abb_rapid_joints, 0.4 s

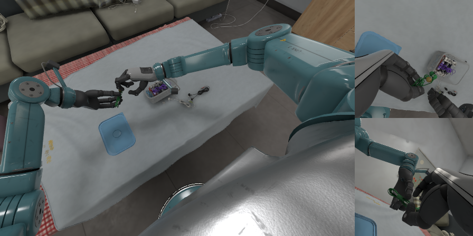R joints 93 41 -97 83 20 35 52, 637 -39 169, 16 76 -63, 23 59 78, 9, tips 17 29 106, 18 62 107, 7 43 74. L joints 71 12 -34 75 69 -88 107, 641 -9 158, -23 -95 -21, -19 -17 97, 12, tips 15 -32 124, 20 -61 125, 4 -56 125. Torso joints 16. Camera 273 -35 566, 36 -25 -90, -56 -83 0
T_ROB_R: MoveAbsJ [93.0,40.9,-97.5,83.0,19.9,35.1,51.7], vmax, fine, tool0;
T_ROB_R: g_MoveTo 8.7;
T_ROB_R: Set_thumb [17.5,28.8,106.0];
T_ROB_R: Set_index [18.0,61.7,107.3];
T_ROB_R: Set_middle [6.6,43.4,74.0];
T_ROB_L: MoveAbsJ [71.1,11.7,-34.1,75.2,69.5,-87.6,106.8], vmax, fine, tool0;
T_ROB_L: g_MoveTo 11.9;
T_ROB_L: Set_thumb [15.1,-31.6,124.4];
T_ROB_L: Set_index [20.2,-60.7,125.5];
T_ROB_L: Set_middle [3.6,-56.1,125.1];
Set_torso [16.1];

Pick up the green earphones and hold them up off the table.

T_ROB_R: MoveAbsJ [93.7,45.6,-93.5,95.8,23.5,8.0,50.8], vmax, fine, tool0;
T_ROB_R: g_MoveTo 5.6;
T_ROB_R: Set_thumb [17.5,31.5,106.1];
T_ROB_R: Set_index [18.1,60.9,107.6];
T_ROB_R: Set_middle [6.2,43.8,74.2];
T_ROB_L: MoveAbsJ [76.6,8.9,-38.8,70.9,64.0,-88.1,105.0], vmax, fine, tool0;
T_ROB_L: g_MoveTo 0.0;
T_ROB_L: Set_thumb [16.5,-50.1,118.3];
T_ROB_L: Set_index [19.8,-46.8,120.5];
T_ROB_L: Set_middle [4.2,-50.0,122.3];
